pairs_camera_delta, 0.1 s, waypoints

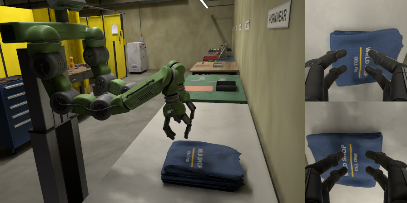R 114 141 983, 21 95 24, -95 14 29, 41, tips 19 -30 147, 18 26 147, -18 27 147, -18 -26 147. L 163 87 1163, 22 95 23, 95 -14 -29, 41, tips 19 30 147, 18 -26 146, -18 -27 147, -18 27 147. Base. Camera 1448, -5 -96 -28

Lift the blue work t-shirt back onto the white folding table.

R: position x=-18 y=+27 z=+13 rotation rx=-0.1 ry=+0.6 rz=-0.3 grip=-18 thumb thumb_x=+0 thumb_y=+6 thumb_z=-1 index index_x=+0 index_y=-4 index_z=-1 middle middle_x=+0 middle_y=-5 middle_z=-1 ring ring_x=+0 ring_y=+4 ring_z=-1 | L: position x=-19 y=+26 z=+11 rotation rx=-0.1 ry=+0.6 rz=-0.4 grip=-14 thumb thumb_x=+0 thumb_y=-3 thumb_z=+0 index index_x=+0 index_y=+2 index_z=+0 middle middle_x=+0 middle_y=+2 middle_z=+0 ring ring_x=+0 ring_y=-2 ring_z=+0 | base forward=+0 left=+0 turn_left=+0.0
